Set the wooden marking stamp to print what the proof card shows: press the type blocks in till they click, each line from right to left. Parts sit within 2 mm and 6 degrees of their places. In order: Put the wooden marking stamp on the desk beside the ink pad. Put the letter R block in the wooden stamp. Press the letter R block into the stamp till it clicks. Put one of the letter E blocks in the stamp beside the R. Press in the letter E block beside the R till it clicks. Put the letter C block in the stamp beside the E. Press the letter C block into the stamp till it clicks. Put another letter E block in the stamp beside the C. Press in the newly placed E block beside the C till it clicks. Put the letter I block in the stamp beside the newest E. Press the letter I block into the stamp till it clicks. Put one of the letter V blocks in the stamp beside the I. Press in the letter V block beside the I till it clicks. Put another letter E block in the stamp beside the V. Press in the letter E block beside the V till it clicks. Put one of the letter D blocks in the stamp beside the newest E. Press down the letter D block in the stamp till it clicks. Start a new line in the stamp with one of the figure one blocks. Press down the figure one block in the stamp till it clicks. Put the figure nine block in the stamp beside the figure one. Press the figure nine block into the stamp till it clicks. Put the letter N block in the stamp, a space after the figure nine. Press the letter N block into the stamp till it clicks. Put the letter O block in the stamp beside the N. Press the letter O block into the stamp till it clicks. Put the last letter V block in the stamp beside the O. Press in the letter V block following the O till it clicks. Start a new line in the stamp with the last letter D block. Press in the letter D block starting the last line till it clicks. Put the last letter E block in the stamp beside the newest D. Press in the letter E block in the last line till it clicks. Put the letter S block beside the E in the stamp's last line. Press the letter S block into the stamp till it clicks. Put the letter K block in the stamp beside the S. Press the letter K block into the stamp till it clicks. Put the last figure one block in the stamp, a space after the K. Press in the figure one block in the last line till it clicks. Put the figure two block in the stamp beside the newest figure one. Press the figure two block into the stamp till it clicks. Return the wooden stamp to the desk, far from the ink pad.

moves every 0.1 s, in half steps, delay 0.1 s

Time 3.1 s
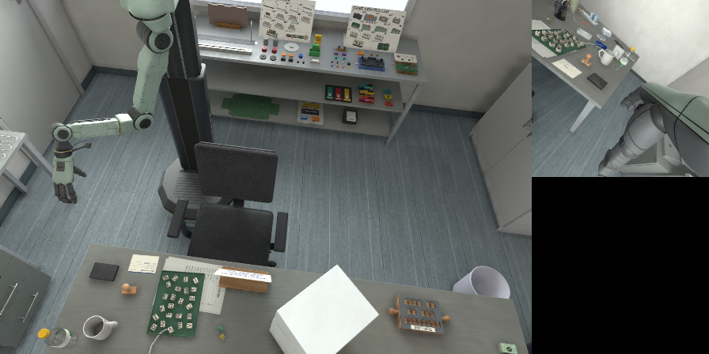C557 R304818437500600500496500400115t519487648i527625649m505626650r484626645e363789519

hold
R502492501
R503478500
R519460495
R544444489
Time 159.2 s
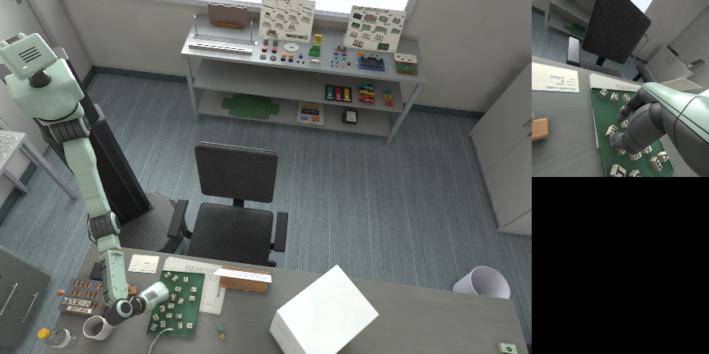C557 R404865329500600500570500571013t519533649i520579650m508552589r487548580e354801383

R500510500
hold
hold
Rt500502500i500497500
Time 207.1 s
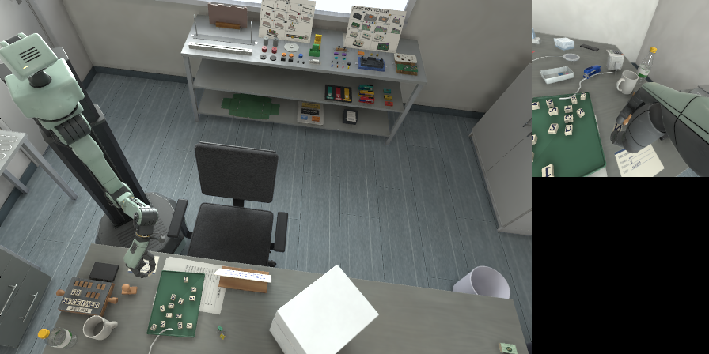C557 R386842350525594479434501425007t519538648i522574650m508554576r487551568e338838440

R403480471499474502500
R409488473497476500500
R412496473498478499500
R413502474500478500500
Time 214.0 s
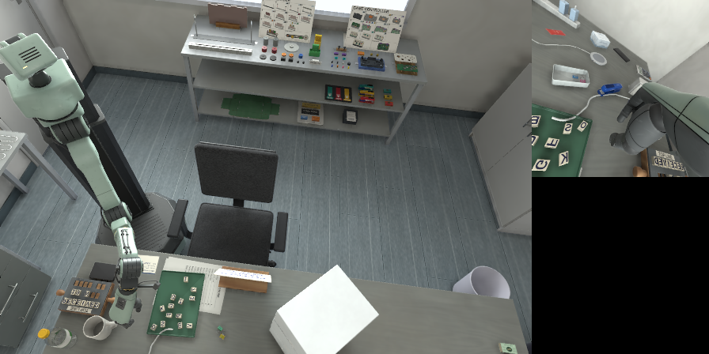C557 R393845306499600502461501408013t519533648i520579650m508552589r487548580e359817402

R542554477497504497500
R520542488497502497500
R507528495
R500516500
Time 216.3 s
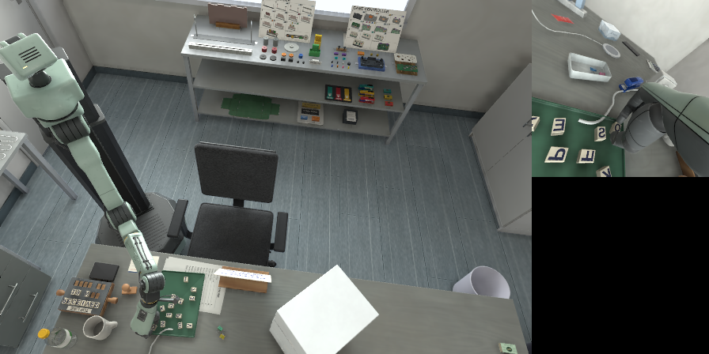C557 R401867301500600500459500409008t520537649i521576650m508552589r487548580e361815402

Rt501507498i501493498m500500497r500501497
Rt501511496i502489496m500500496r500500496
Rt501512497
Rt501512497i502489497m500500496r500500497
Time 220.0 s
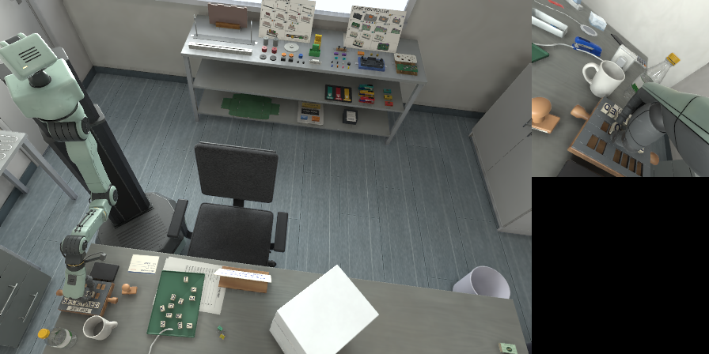C557 R332858332500600500486500401007t519538648i521574650m508555576r487552568e325839439

R500510500
hold
hold
Rt503512497r500500499
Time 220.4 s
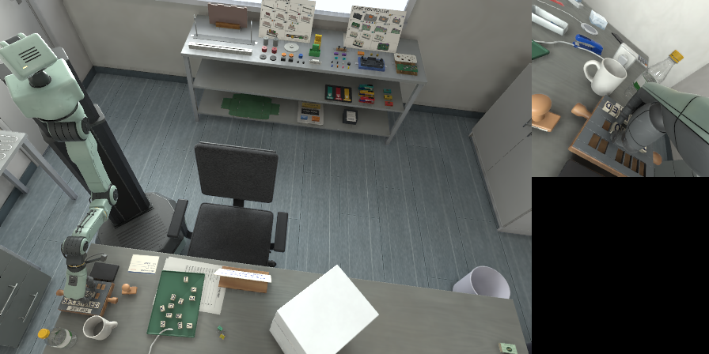C557 R332860332500600500486500401007t519538648i521574650m508555576r487552568e325839439

hold
hold
R499500502t501506499i501495499
R500502503t499500500i500499500r500500501
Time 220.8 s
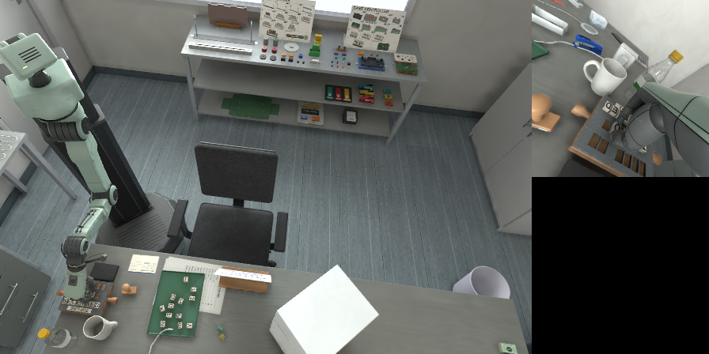C557 R331860332500600500485500401007t520538648i521574650m508555576r487552567e324839439

Rt499499500i500501500
R500498503
Rt500499500i500501500
R500496503t500498500
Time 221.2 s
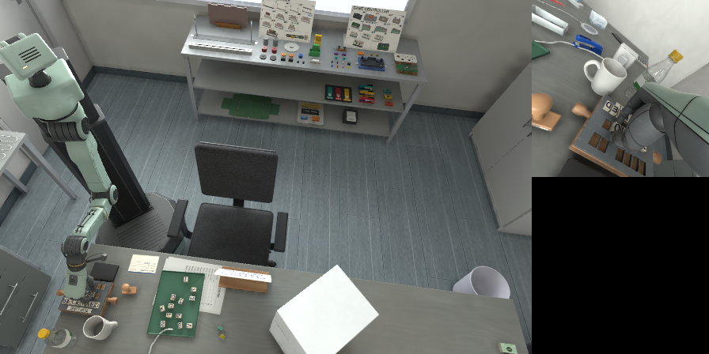C557 R331860332500600500485500401009t520537649i521576650m508555576r487552568e324839440

R500490503t500497500i499502500
R502482501i499502499
R502478501503500500500
R501480506508500499500t500499500i500501500m500501504r500498504
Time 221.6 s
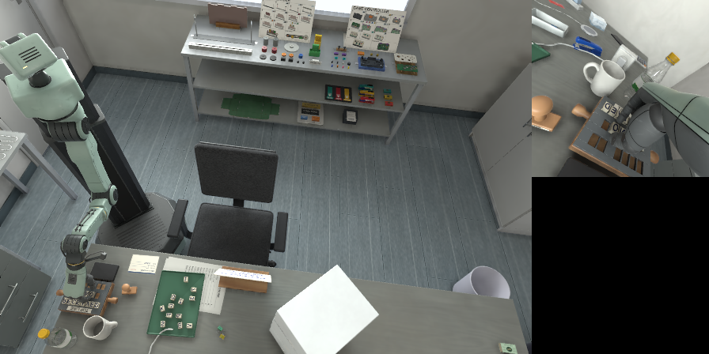C557 R332856333500600501485501401013t519534649i520578649m508555576r487552568e325839438

R500488513511500499500m500498508r500499506
R502496520514500498500m500496507r500499506
R503504518m500499507r500499506
R503510512506500499500m500502504r500498505
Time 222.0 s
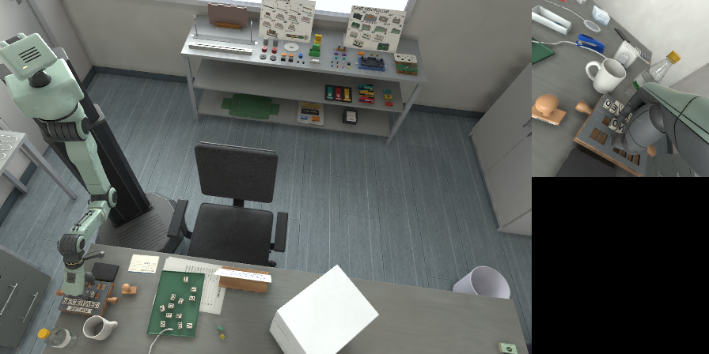C557 R332855336501600509485509401012t519534649i521579650m508551584r487550575e325839436

R499514507m500502504r500499504
R499516504503500500500
R499514502503500500500
R500514503i499502500m500499502r500500501
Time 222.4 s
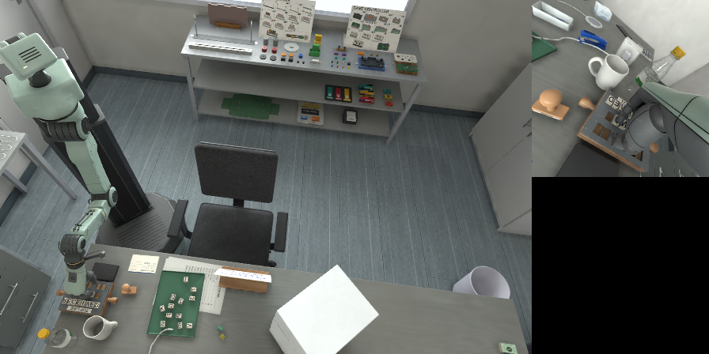C557 R332857337501599510485510402013t519534649i521577650m508553588r487549579e325839436

R500516503504500501500i499502501
Ri499502501
hold
Ri499503501
R499512504
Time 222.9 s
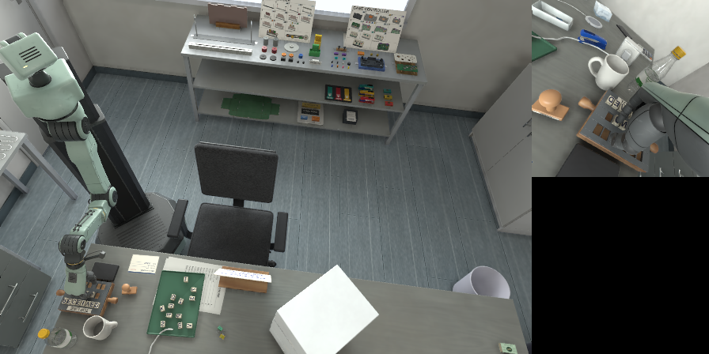C557 R332857337501599510485510402012t519534649i520578650m508552590r487549580e325839436

R500504503503500500500i499504501
R500492500500500500500
R501480498
R508468496498500499500i500500499
R534460489498498499500i500498499
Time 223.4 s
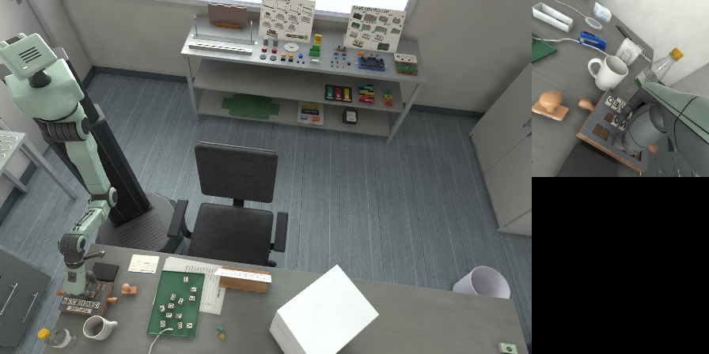C557 R332854337501600510485510402014t519534649i520581651m508552590r487549580e325838435

R563456479
R591464470499496502500
R608476464497496500500
R617486463497496500500
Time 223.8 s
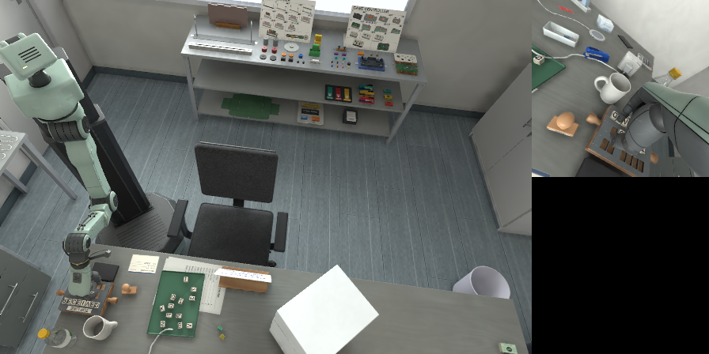C557 R348846332501600509488509401013t519534649i520579650m508552590r487549580e332835425

R617492463497496500500
R617496463496494499500
R615500462496494499500
R615502462496496499500
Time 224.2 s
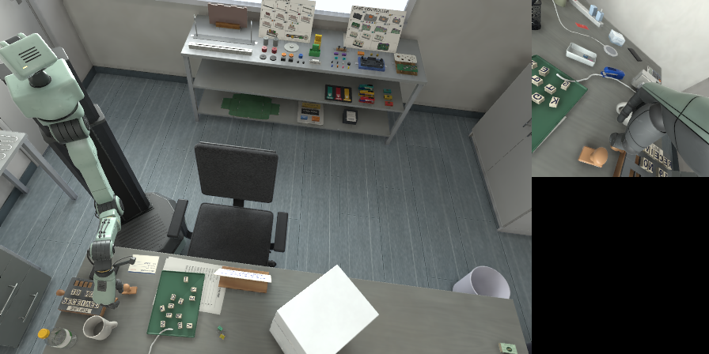C557 R374845324500600507491506401013t519534649i520579650m508552590r487549580e343830416

R615504462496496499500
R615506462496494499500
R615510462494494498500
R614514463494496498500
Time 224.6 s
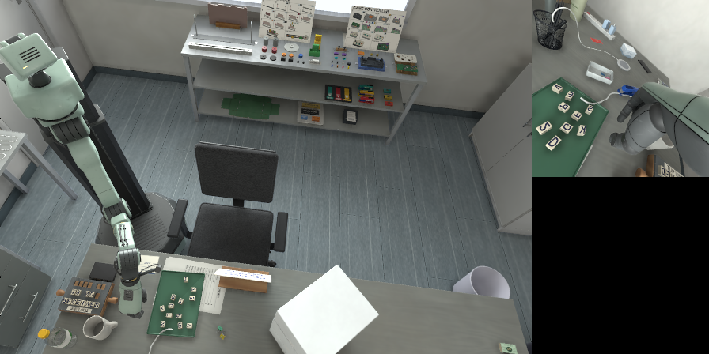C557 R399846315499600504495504400013t519534649i520579650m508552590r487549580e356822408

R614516463496496499500
R606518464496496499500
R596522467494496498500
R584526472
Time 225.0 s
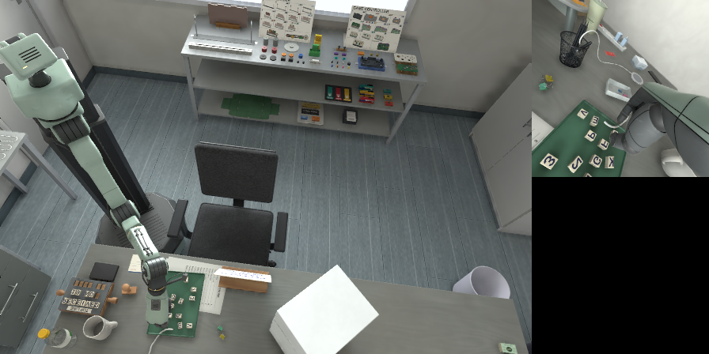C557 R421849308499600503497503400013t519534649i520579650m508552590r487549580e366813403

R570528477497496497500
R548528482
R524524489
R507516495497500497500
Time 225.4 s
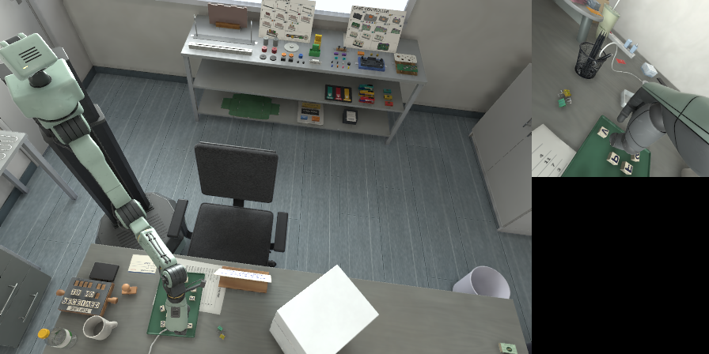C557 R437855303499600501500501400013t519534649i520579650m508552590r487549580e376801397

hold
hold
R500500500
hold
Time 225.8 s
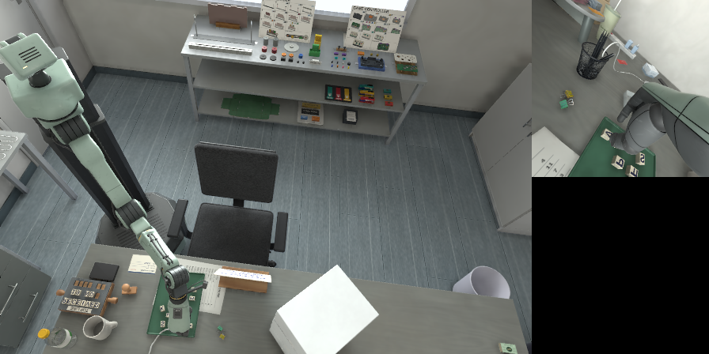C557 R438857303500600500500500400013t519534649i520579650m508552590r487549580e376802398

hold
R500510500
R500522500
R500538500
R500546500
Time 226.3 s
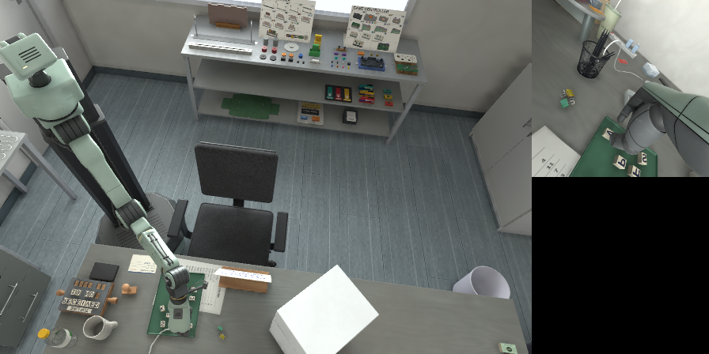C557 R438860303500600500500500400013t519534649i520579650m508552590r487549580e376802398

R500538500
R500522500
R500510500
hold
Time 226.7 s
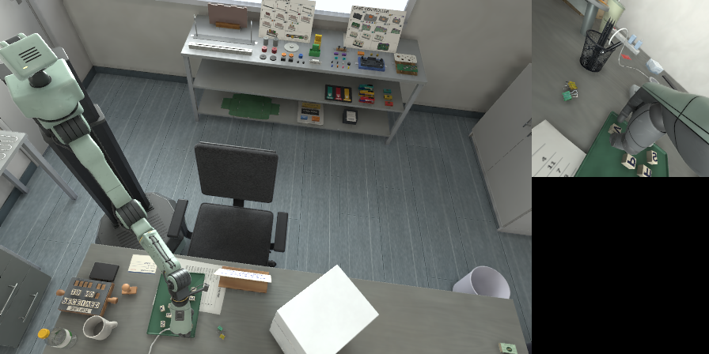C557 R438867303500600500500500400013t519534649i520579650m508552590r487549580e377802397

hold
Rt500501500
Rt500504500i500496500
R499500502
Rt500504500i501496500
Rt500504500i501496500
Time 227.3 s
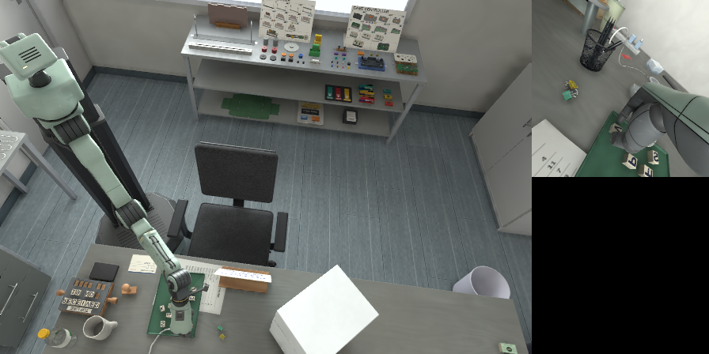C557 R438867303500600500500500400008t520537649i521576650m508552590r487549580e376802398

Rt500504500i501496500
Rt500504500i500496500
Rt500499500i499500500
Rt500504499i500496499m500500499r500500499
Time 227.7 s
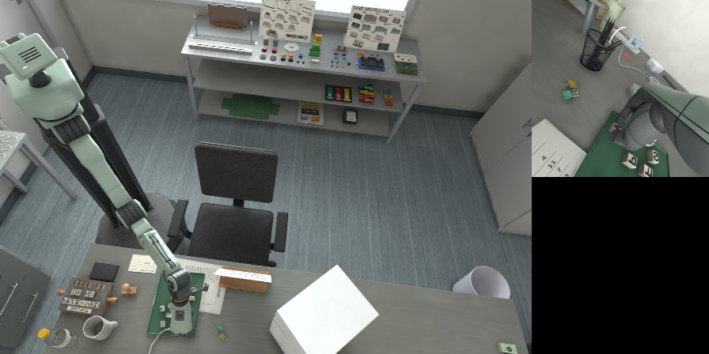C557 R438867303500600500500500400003t520540649i521573650m508552590r487549580e376802398

Rt501509497i502492497m500500496r500500496
Rt501513496i502488496
Rm500500496r500500496
R500500500m500500496r500500497
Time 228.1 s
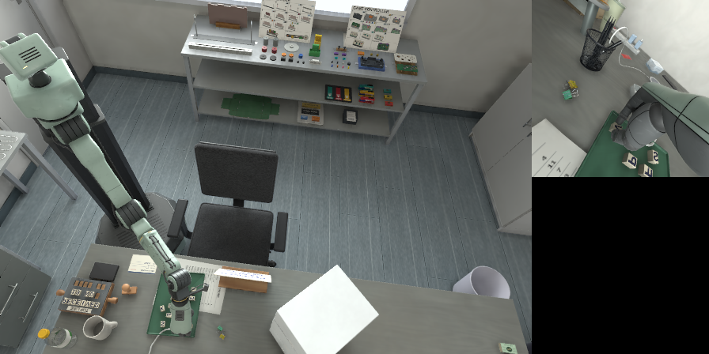C557 R438867303500600500500500400001t520541648i522571649m508553586r487549577e376802398

Rm500500496r500500497
R500498500m500500496r500500497
R500490500m500500496r500501497
R499482502
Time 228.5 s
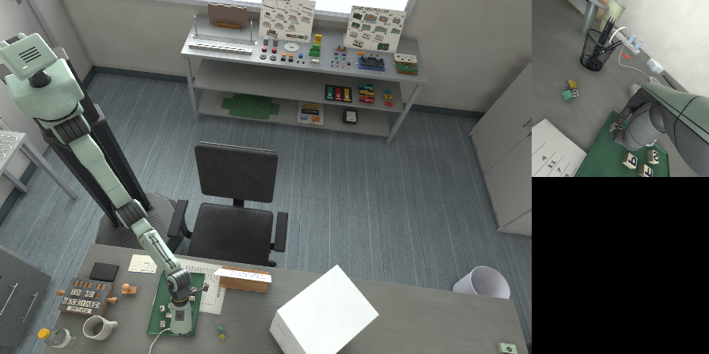C557 R438867303500600500500500400001t519542648i521571649m508553581r487549572e376802398

R493470505500496500500m500500497r500501497
R486462512500488500500m500501497r500501497
R474468520501480498500
R463482530503474500500
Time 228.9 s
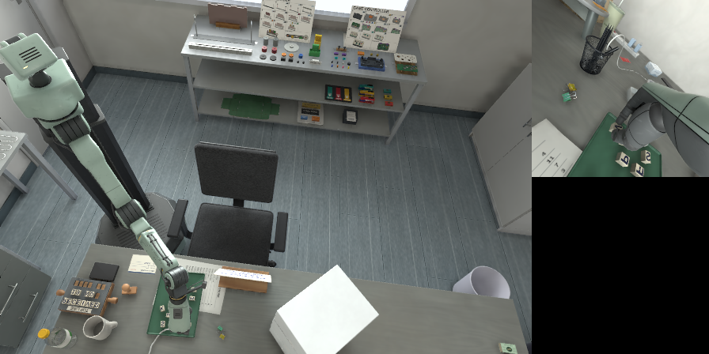C557 R436860305500600499506499400002t519542648i521571649m509554577r487550569e372808401

R457488535502470501500m500500499r499501499
R451492542500462500500
R443496549500456500500
R435500556502452501500
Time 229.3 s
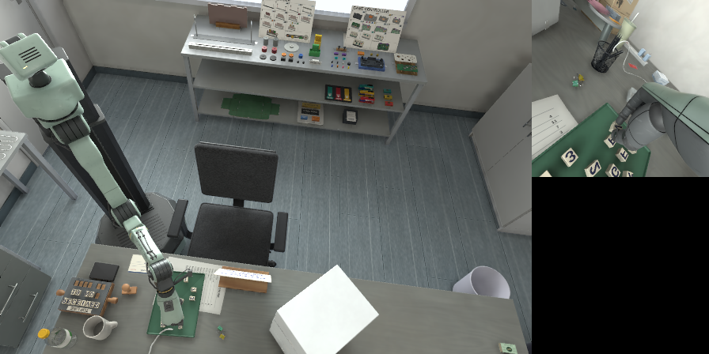C557 R427858312500600500527500404002t519542648i521571649m509554576r486551567e363818407

R426504561503446500500
R424510562503444500500
R433516554502450501500
R449526541502462501500
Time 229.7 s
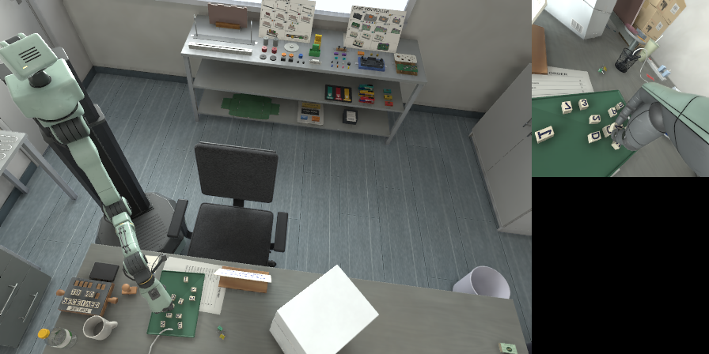C557 R410859326500600499565499424002t519542648i521571649m509554576r486551567e345830418

R470538525503478500500
R486540512503490500500
R495530503
R497518500502498501500
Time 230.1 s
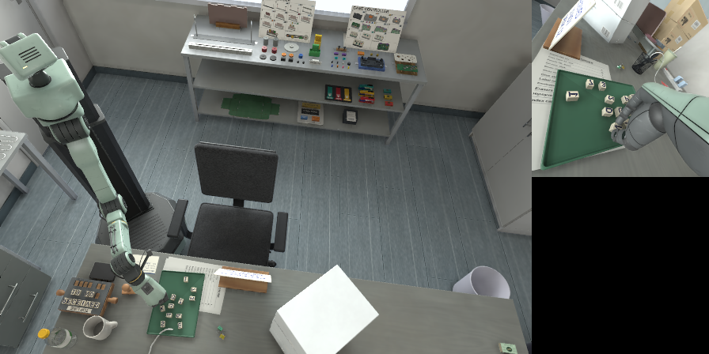C557 R404866331500600500576500435002t519542648i521571649m509554576r486551567e341833421

hold
hold
hold
R500502500t501507498i501494498
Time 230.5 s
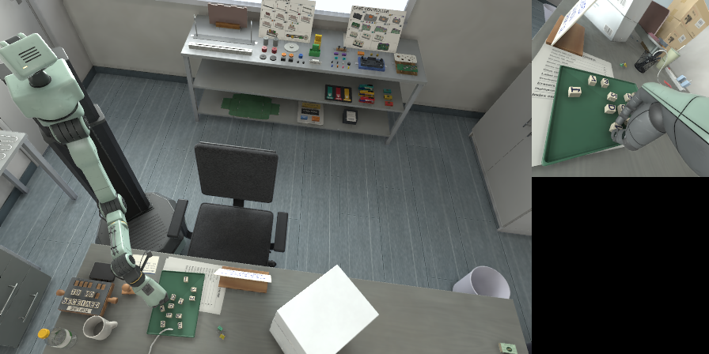C557 R404867331500600500576501435002t519542648i521571649m509554576r486551567e341832421

Rt500501500i500499500
Rt500499500i500501500
R500500500
Rt500499500
R500498500t500499500i500501500
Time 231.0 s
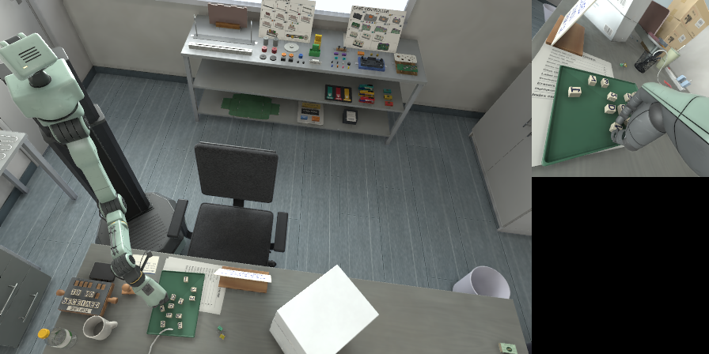C557 R404867331500600500576501435004t519540648i521573650m509554576r486551567e341832421

Rt500496500i499504500
R500494500t501493500i499506500m500500502r500498505
R500486500m500499509r501497508
R500474500500504500500t500497500m500499506r501498509
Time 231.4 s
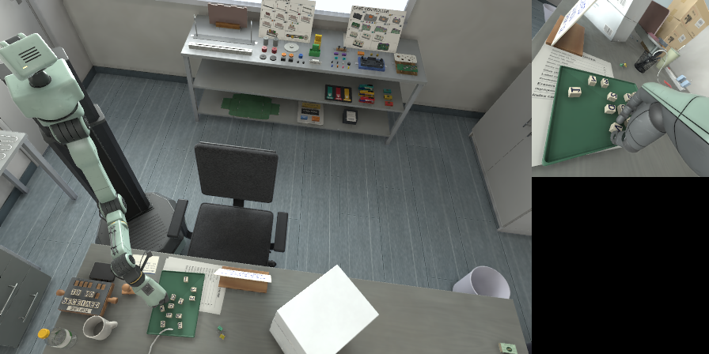C557 R404866331500600500576501435012t519535648i521578650m509554577r486550570e341832421

R500462500500514500500m500497506r501499507
R500456500500528500500m499498505r500500504
R502462501500544500500r500500502
R502472501500556500500r500500501
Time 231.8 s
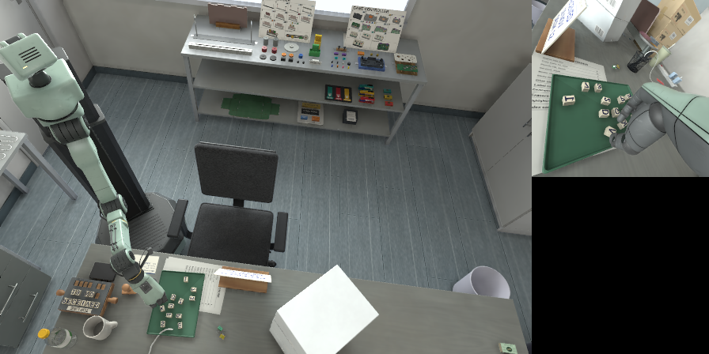C557 R404858331500600500565500424013t519533648i520580650m508550586r487548579e343832422

R500482500500562500500m500501502r500500501
R500488500499566502500
R500492500499566502500
R502496501499566502500m500501501
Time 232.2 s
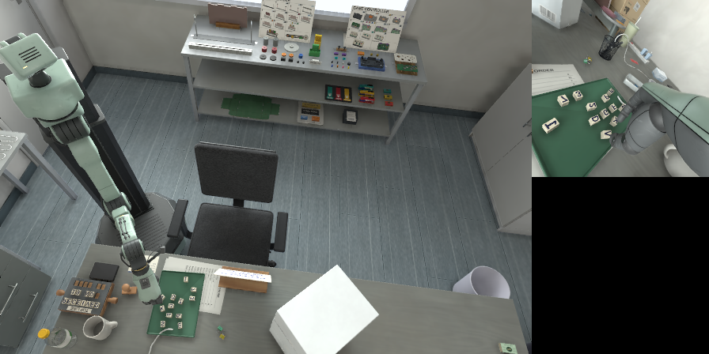C557 R404855331500600500529500404013t519533648i520580650m508551588r487548580e346832424

R502498501502566501500m500501501
R500500500502566501500m500501501
R500502500500564503500
R500504500500560503500
